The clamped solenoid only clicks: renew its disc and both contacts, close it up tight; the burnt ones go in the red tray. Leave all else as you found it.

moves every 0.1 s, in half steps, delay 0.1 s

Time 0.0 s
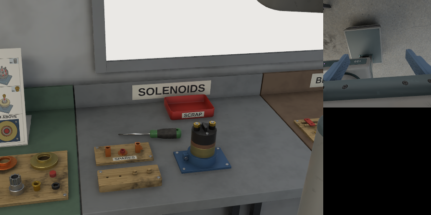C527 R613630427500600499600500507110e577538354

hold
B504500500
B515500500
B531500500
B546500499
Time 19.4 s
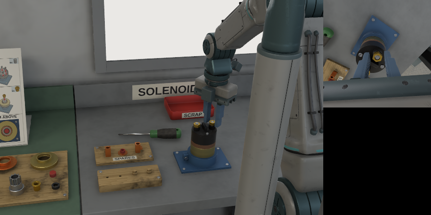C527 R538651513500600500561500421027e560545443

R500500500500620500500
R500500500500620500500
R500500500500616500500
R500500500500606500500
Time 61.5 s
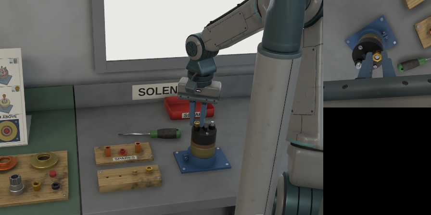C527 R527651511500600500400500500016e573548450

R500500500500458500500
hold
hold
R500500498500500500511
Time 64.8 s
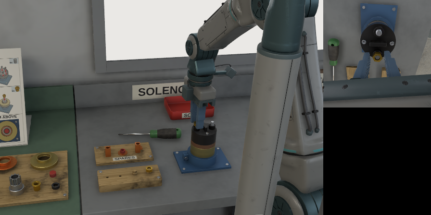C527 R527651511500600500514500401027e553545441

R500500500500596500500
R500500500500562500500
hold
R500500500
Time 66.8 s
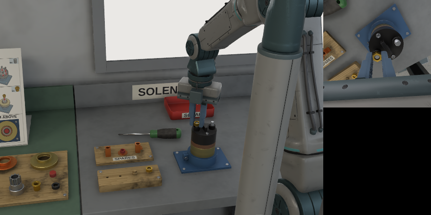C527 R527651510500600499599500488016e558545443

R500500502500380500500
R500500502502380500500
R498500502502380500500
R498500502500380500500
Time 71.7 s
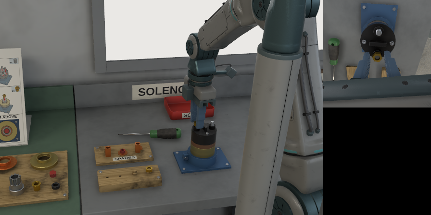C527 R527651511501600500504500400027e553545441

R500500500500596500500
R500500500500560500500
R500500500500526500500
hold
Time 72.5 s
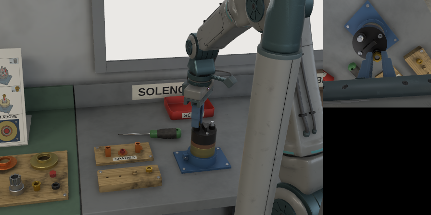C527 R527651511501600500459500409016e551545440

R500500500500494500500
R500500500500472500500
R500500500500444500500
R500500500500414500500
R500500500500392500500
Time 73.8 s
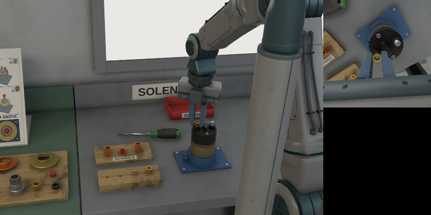C527 R527651510500600500599500489016e558545443

R500500502500380500500
R498500502500380500500
R498500502500380500500
R498500500500380500500
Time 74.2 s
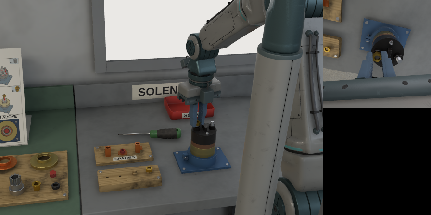C527 R527650510500600500575500566016e561545445

R498500500500380500500
R498500500500380500500e524502511
R498500500500380500500
R498500500500380500500
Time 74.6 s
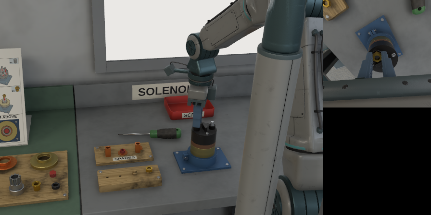C527 R527650510501600500502500600016e565546447

R500500500500380500500
R500500500500382500500
R500500500500398502500
R500498500500420502500
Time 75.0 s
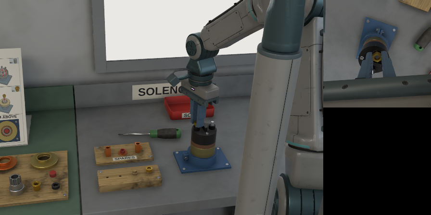C527 R527650511501600500428501570016e569547448

R500494500500454500500
R500490500
hold
R500496500500500500500
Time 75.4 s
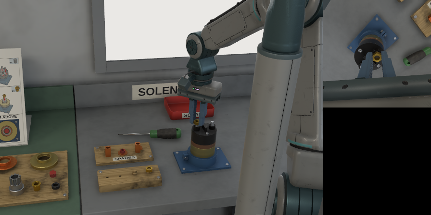C527 R527649511500600500412501547016e570546448

hold
hold
R500488498
R493478495500504500500
R476478485500510500500
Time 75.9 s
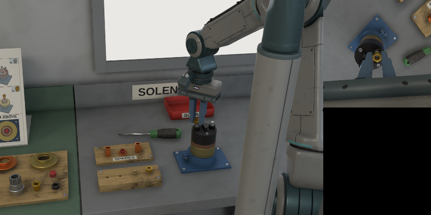C527 R526648510500600500412500547016e570546447

R452490473500516500500
R427508460500524500500
R412524450500528500500
R405538445500532500500
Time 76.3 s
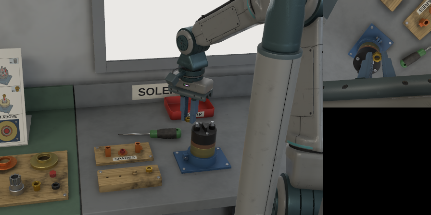C527 R516647505501600500419500558016e565546446

R405546447500532502500
R410552449500534502500
R414558450498532502500
R421562455500530500500
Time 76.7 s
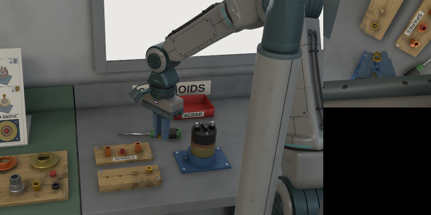C527 R497656494500600500434500575016e555549451

R432558462500528500500
R452544473500520500500
R471526484500512502500
R489514494500506500500
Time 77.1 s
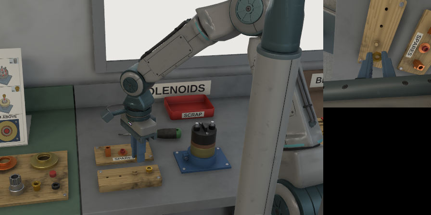C527 R485667487501600500447501585016e546554455

R495506497500504500500
R498502498
hold
R500500500
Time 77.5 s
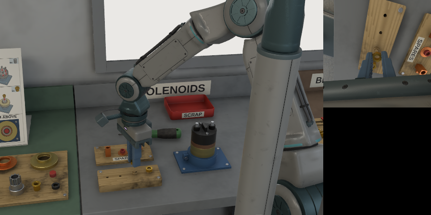C527 R484668486500600500449500586016e545554455

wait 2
R502508500
R504518499
R504524499
R504524501
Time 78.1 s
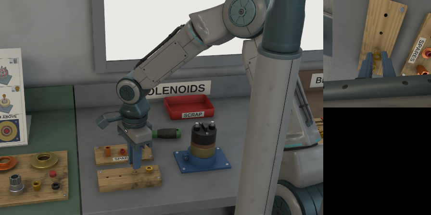C527 R484671486500600500449500586016e544555456

R502520500
R500516500
R500512500
R500512500
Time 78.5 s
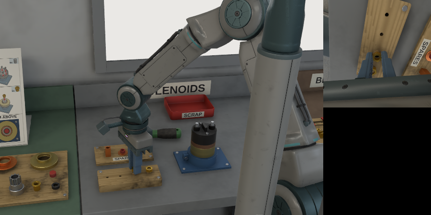C527 R484674486500600500449500586016e543556458

hold
R500504500
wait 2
R500504500500500500511
hold
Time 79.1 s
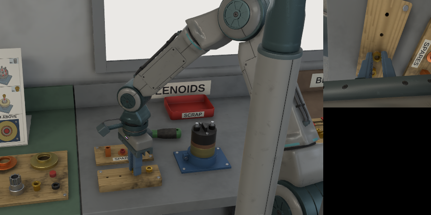C527 R485675486500600500449500586016e542557458

R500502500
hold
hold
hold
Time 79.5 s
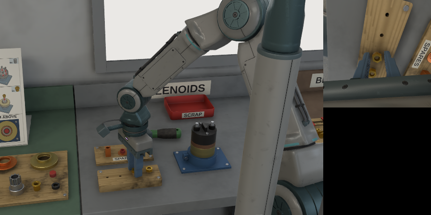C527 R484676486500600500449500586027e542557458

R500486500
R502472502500500500503
R508454515500506500500
R519444536500514500506
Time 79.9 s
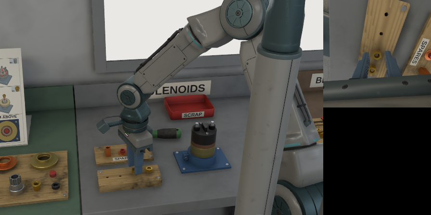C527 R485669488501600500451500587036e544555457

R532446564500522500500
R543458587500526500506
R549474602500526500500
R552484608500526500505
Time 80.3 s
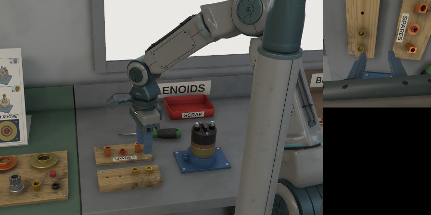C527 R493662503500600500465500594042e550554458

R552492608500528500500
R552496606500528500500
R552502606500526500500
R554504603502526500500
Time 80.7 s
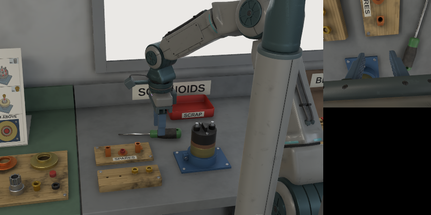C527 R503661524500600499483501599047e553559466

R549510598502526500500
R543510589502524500500
R532510564500516500500
R520508538500510500500
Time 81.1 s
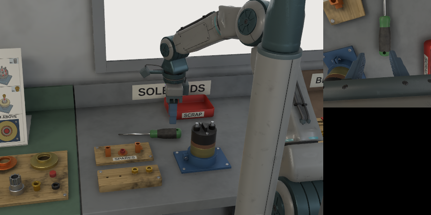C527 R512663542500600500499500600047e555567475

R509504517
R503502510
hold
hold
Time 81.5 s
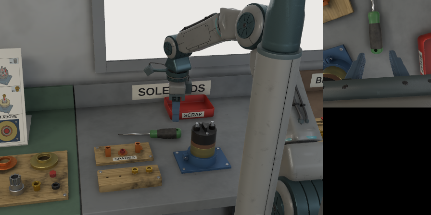C527 R513663544500600500501500600047e555568476

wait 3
R500512500
R498528498500502500500
R495552497
R495566497500502500500
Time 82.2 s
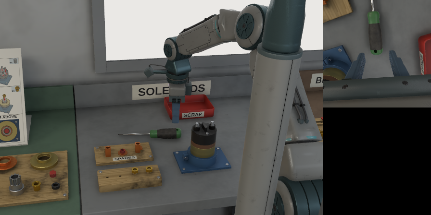C527 R513667544500600500501500600047e554570478

R498564498
R500552500
R500538500
R500532500
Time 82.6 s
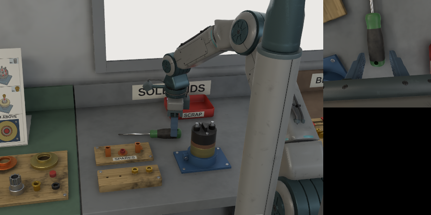C527 R512680544500600500502500600047e553574481

R500518500
hold
hold
R500500500500500500460
